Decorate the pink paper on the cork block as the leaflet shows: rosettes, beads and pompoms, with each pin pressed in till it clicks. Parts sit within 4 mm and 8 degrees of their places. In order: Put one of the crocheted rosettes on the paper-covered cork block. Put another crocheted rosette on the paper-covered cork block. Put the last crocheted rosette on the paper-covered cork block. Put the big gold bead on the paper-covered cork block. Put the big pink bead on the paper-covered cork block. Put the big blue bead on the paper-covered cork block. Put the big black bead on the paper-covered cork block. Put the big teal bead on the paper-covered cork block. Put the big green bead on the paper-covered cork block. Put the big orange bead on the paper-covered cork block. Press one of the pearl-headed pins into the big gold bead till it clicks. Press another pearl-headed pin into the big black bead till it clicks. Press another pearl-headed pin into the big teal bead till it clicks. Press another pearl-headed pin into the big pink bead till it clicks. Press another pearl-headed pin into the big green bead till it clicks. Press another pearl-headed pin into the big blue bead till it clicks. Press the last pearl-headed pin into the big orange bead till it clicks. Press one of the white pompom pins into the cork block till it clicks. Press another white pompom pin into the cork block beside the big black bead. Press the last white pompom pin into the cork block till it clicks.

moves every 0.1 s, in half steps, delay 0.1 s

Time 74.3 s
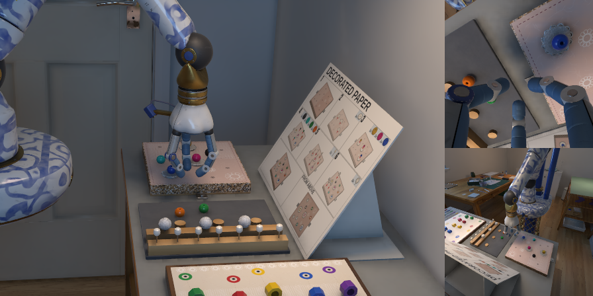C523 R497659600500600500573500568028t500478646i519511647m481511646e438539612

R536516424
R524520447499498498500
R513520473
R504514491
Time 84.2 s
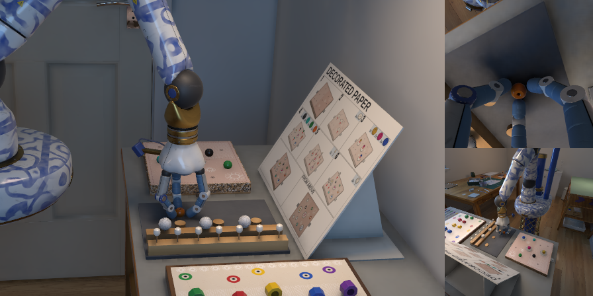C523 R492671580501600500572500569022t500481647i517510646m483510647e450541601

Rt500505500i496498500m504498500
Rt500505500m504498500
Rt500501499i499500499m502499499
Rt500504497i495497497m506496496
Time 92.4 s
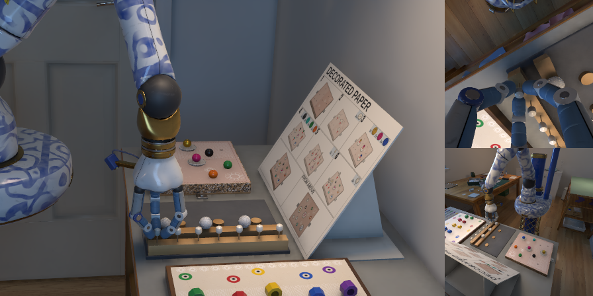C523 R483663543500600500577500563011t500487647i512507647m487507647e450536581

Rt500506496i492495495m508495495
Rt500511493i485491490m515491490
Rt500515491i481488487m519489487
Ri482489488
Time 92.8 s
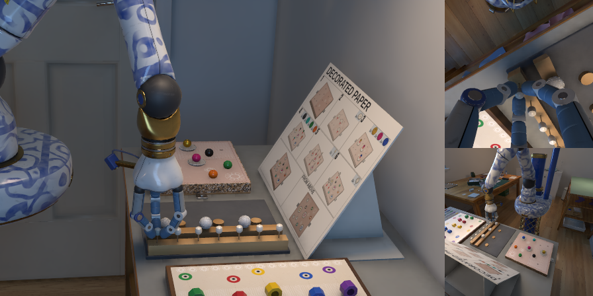C523 R483663543500600500577500563008t500489647i510506646m489507646e450536581

R500498500
R500486500i482490488
R500470500
R500450500
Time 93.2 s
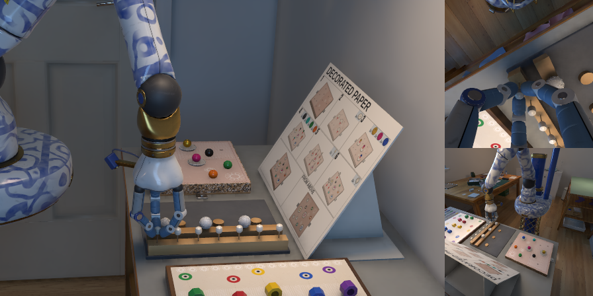C523 R483662543500600500577500563007t500490646i510506646m489506646e449536582

R500436504
R502438524
R502454546
R507476576e468488542
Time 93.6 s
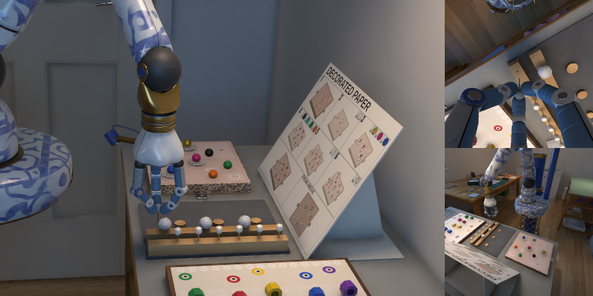C523 R484650545501600500577499563007t500490646i510506646m489506646e440530584

R511492596
R511500610
R508500609
R509500611
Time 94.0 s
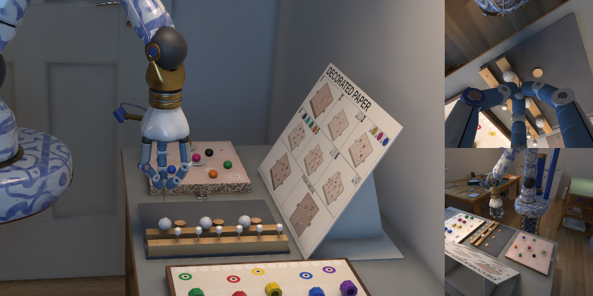C523 R485647564501600499577500563007t500490646i510506646m489506646e434528593

R509500611e480506547
R511500610
R511498610
R510500608
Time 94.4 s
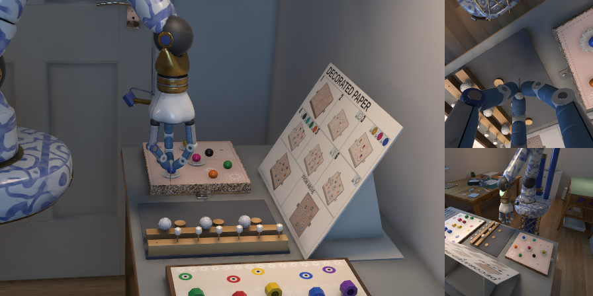C523 R487647587501600499577500563007t500490646i510506646m489506646e429529603

R510500608
R509500611e488520550
R511498610
R511498610
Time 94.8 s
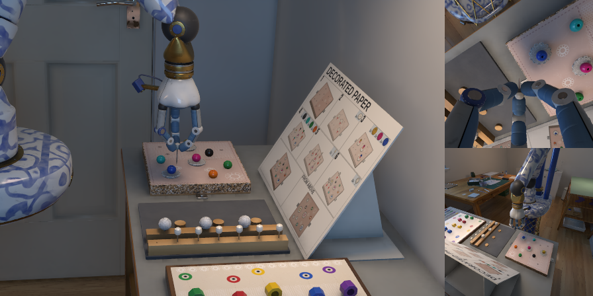C523 R489647611500600500577500563007t500490646i510506646m489506646e426532613

R511500610
R511500610
R510500608e496536548
R510500604
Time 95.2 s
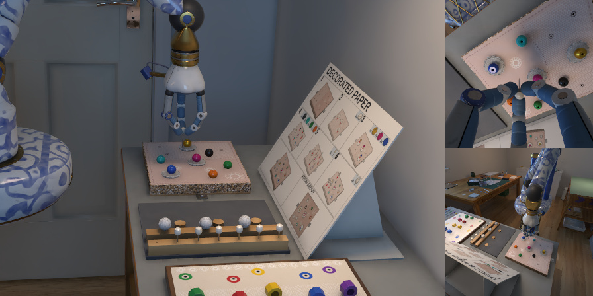C523 R491647634500600500577500563007t500490646i510506646m489506646e425538623

R509502593
R507508564
R504512537
R502508517
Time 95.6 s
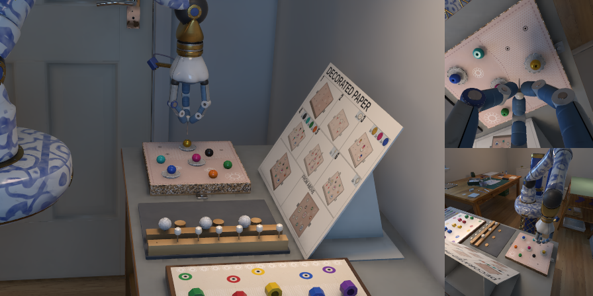C523 R493648653500600500577500564007t500490646i510506646m489506646e425545631

hold
hold
hold
hold
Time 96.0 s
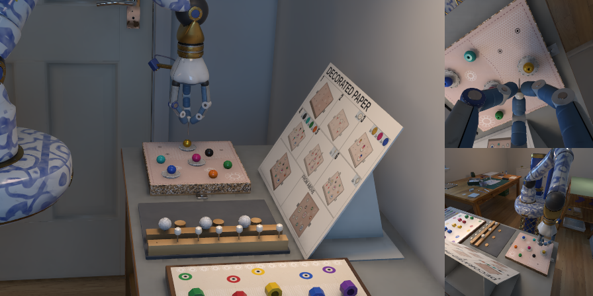C523 R493649655500600500577500564007t500490646i510506646m489506646e425546632

R498502510
R500504521
R499510523
R501518518
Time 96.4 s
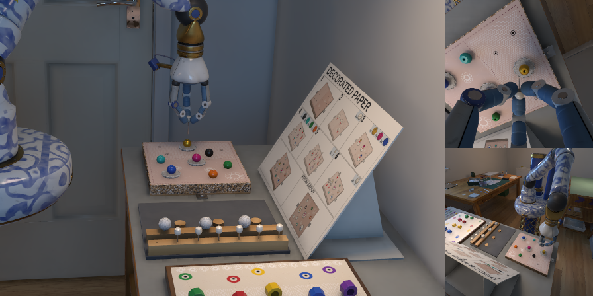C523 R493649658500600500577499564007t500490646i510506646m489506646e425547632

R501520511
R500518504
R500518500
R500520500
